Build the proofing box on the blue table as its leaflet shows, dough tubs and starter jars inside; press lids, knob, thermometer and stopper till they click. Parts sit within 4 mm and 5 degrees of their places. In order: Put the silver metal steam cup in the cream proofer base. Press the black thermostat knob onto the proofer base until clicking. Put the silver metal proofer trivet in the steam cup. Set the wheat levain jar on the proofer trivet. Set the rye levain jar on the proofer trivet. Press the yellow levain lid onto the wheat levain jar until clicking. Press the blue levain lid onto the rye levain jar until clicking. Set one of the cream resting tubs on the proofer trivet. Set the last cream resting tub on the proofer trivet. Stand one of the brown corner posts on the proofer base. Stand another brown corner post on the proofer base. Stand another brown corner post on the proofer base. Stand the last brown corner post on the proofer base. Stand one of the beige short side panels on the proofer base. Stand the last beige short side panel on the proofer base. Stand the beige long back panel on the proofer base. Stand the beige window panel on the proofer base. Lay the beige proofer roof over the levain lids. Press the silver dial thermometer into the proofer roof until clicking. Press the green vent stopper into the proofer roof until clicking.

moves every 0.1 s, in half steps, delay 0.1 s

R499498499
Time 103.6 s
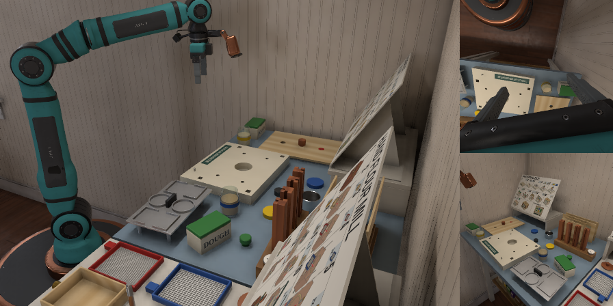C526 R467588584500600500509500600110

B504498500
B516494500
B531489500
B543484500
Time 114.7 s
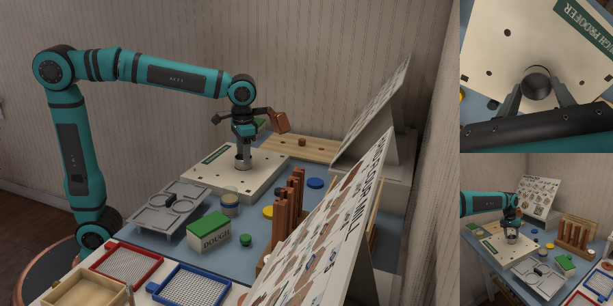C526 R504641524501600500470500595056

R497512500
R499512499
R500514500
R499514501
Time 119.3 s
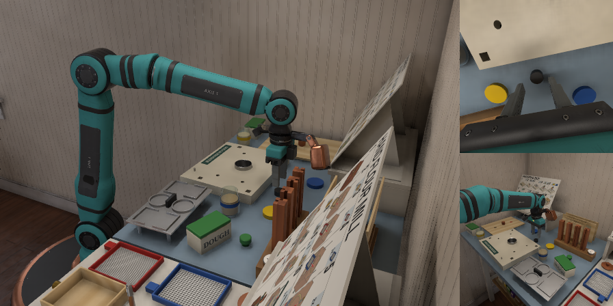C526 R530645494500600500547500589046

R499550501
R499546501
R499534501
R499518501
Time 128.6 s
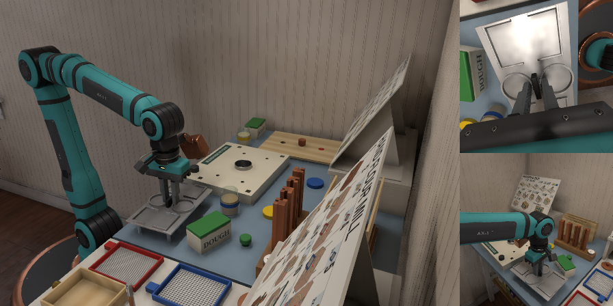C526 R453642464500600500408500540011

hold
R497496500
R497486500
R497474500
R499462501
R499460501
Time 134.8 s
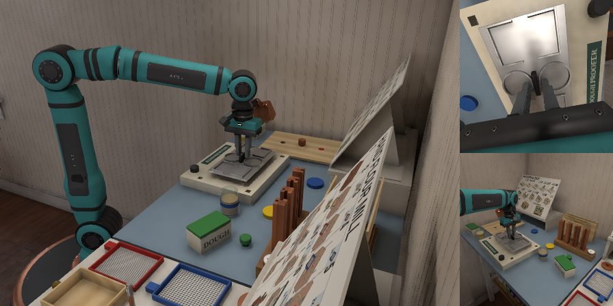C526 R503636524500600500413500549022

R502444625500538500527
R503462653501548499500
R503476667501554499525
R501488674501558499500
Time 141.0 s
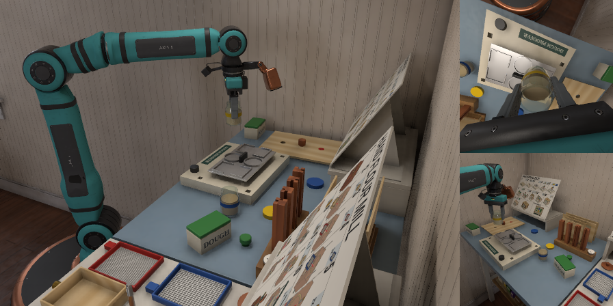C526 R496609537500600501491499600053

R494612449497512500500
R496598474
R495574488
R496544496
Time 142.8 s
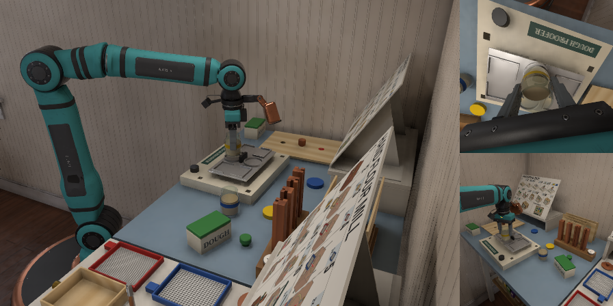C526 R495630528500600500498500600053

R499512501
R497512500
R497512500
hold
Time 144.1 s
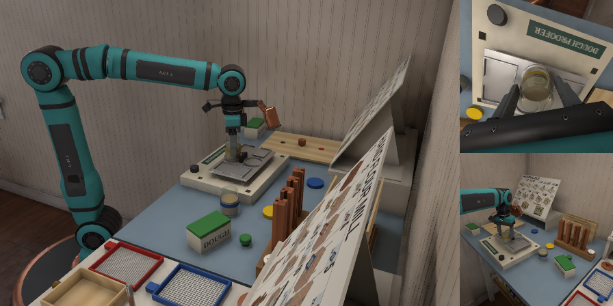C526 R495634528500600500498500600065

R497422497
R496400490
R495394462500496500500
R494408427500492500500
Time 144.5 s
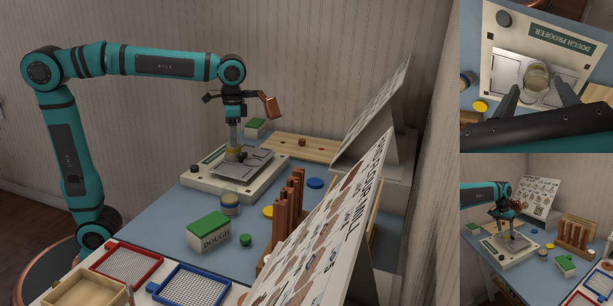C526 R496624528500600500498500600065

R492436383500486500500
R492462351500482500504
R492488332500478500500
R492504324500476500500
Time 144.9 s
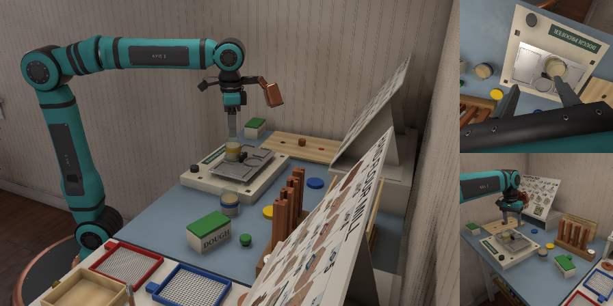C526 R495612512500600500491500600069

R491524325499476501500
R489542332497478500500
R490568361497482500500
R490584396497486500500
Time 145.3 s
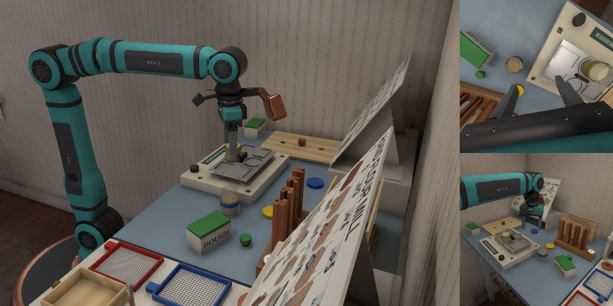C526 R494615484500600501478499598069

R492582437
R494568470
R496542490
hold
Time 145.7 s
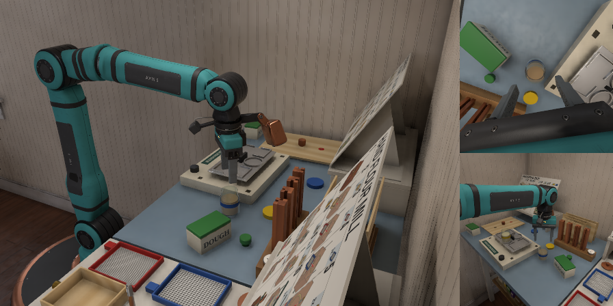C526 R493627471500600501473499596069

hold
hold
hold
R499512501
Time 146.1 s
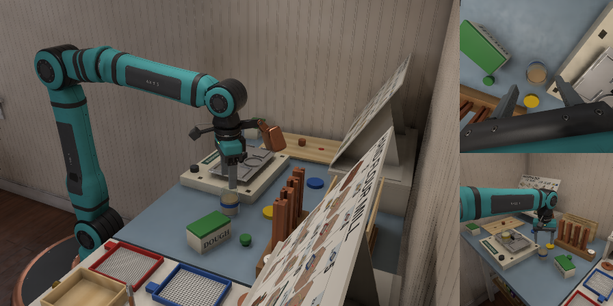C526 R493630470500600500473500596069

R499528501
R499552501
R499570501
R499574501
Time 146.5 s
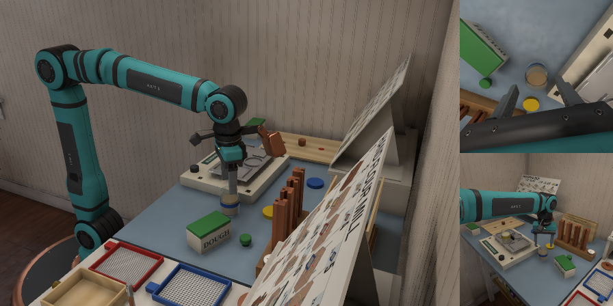C526 R493636470500600500473500596069

R497568503
R497550503
R499534501
R499520501
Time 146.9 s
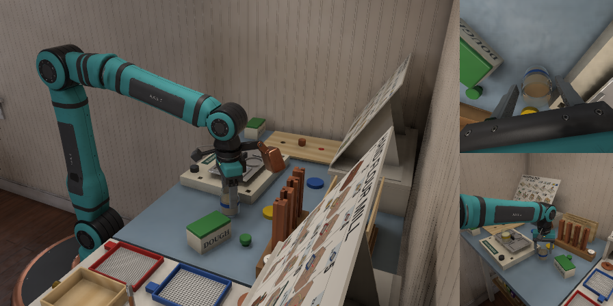C526 R493646471500600500473500596069

hold
hold
R499498501500500500460
R499498501500500500460
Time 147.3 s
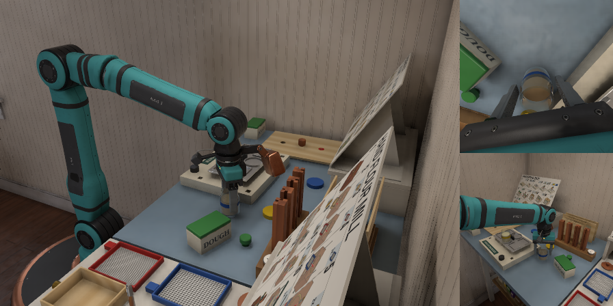C526 R493648471500600500473500596069

R499498501500500500460
R499498501500500500490
R499496501500500500490
R499488501500500500490
R499478501
R497460500
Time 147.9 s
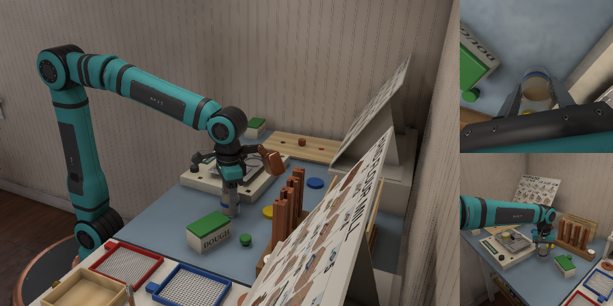C526 R493648471500600500473500596054

R497448500
R497446503
R499456501
R499472501
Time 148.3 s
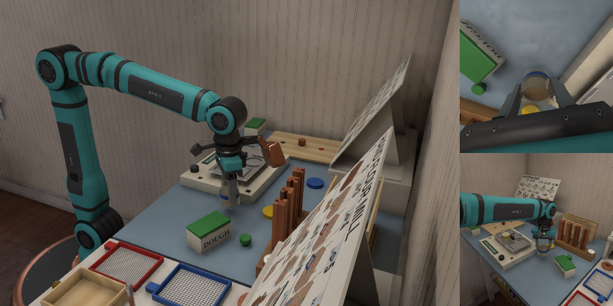C526 R493640471500600500473500596054

hold
R499492501
hold
hold
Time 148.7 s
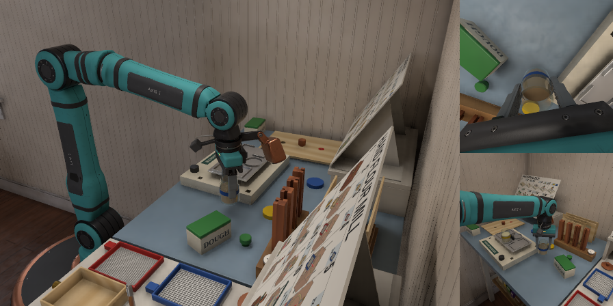C526 R493638471500600500473500596054

hold
R499478501
R498454504500502500500
R501416510500504500500
R503384519500506500500
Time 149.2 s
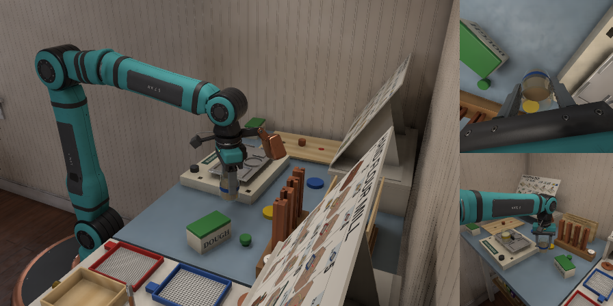C526 R493634471500600500473500596054

R512360540500510500500
R522352566500512500500
R536370602500516500500
R548400631500518500500
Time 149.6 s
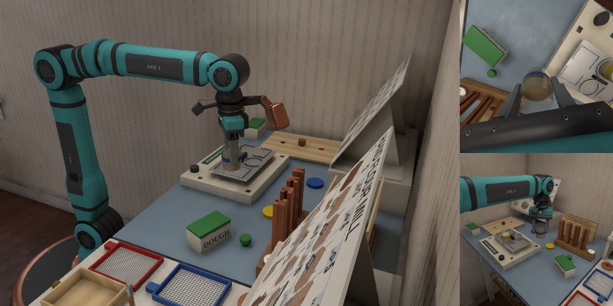C526 R496613478500600500479500598054

R559444652500520500500
R564482660501520499500
R559530655503518500500
R550572638503516500500
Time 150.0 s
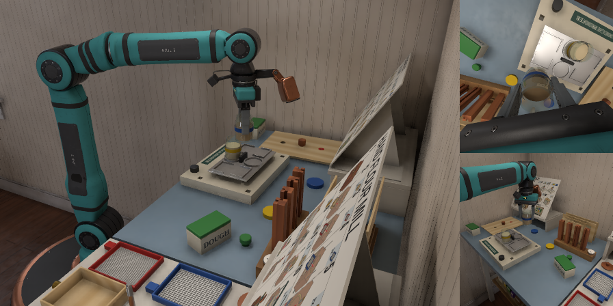C526 R505604501500600499489501599054

R536608605503514500500
R522624569501512499500
R509612537
R503588516
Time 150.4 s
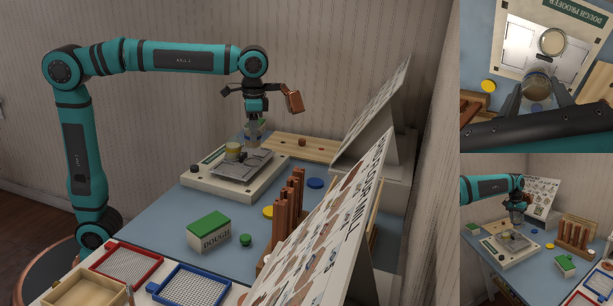C526 R511621518499600500497500600054

R500552506
hold
hold
hold
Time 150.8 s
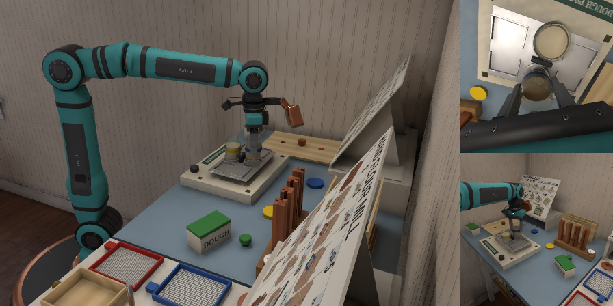C526 R511630519500600500498500600054

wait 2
R497500500
R499504499
R500506500
R500510500
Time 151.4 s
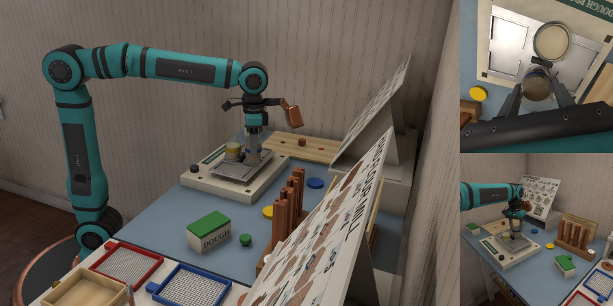C526 R511630519500600500498500600054

R499510501
R497512500
R497512500
R497510500
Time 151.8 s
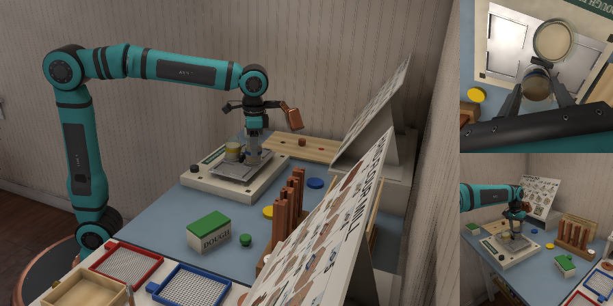C526 R512632519500600500498500600054

hold
hold
R497498500500500500512
R497500500
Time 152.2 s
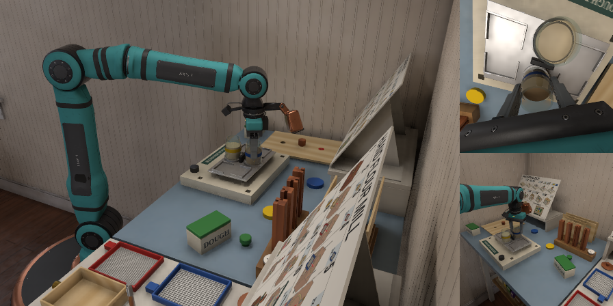C526 R512634519500600500498500600054

hold
hold
hold
R500486500
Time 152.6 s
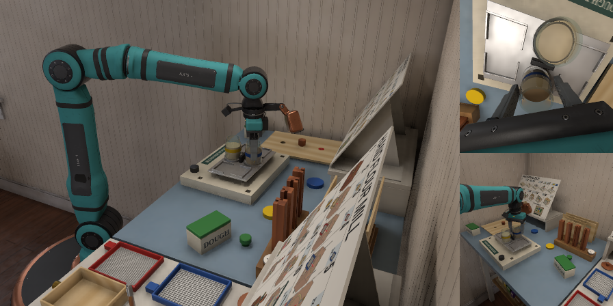C526 R511634519500600500498500600066

R500470500
R499438499500498500500
R497406497500494500500
R501390480500482500500
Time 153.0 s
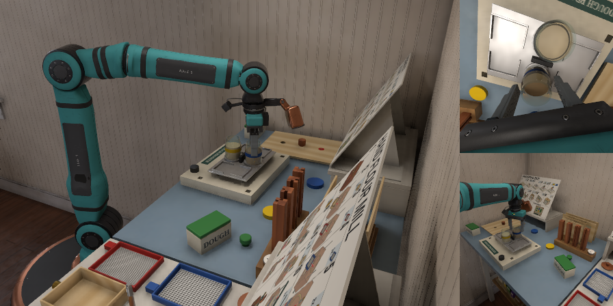C526 R512628519500600500497500600066

R506392456500464500500
R514414426500444500500
R521440401500428500503
R523468385500418500500
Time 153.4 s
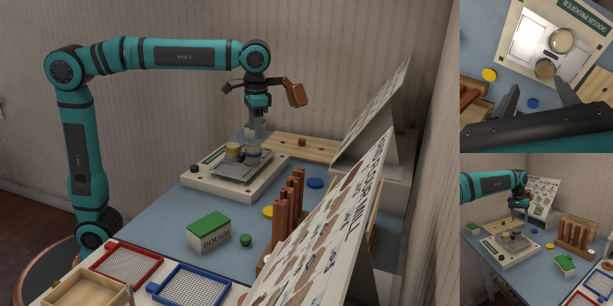C526 R513612511500600500476500597067

R525488381500412500500
R523504382500408500500
R523518385500406500500
R521534389497406500500
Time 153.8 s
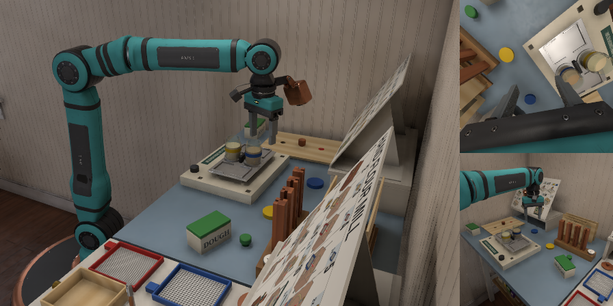C526 R518611492500600501432500574069

R520552393497408500500
R518576403497412500500
R514600414500416500500
R510618434500426500500
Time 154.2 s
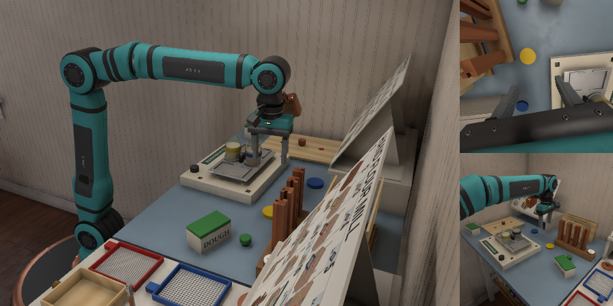C526 R521620475500600500405500531069

R505626455500438500500
R503614476499454499500
R501590489499472499500
R500558497
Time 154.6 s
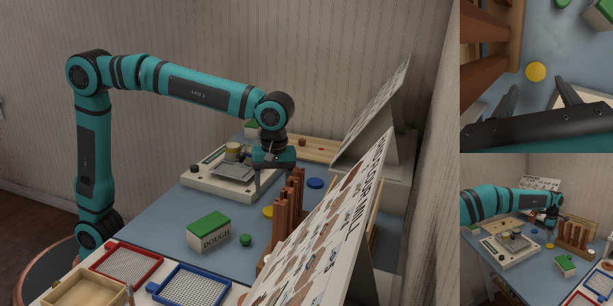C526 R523642468500600501400500495069

hold
R499510501499498501500
hold
hold
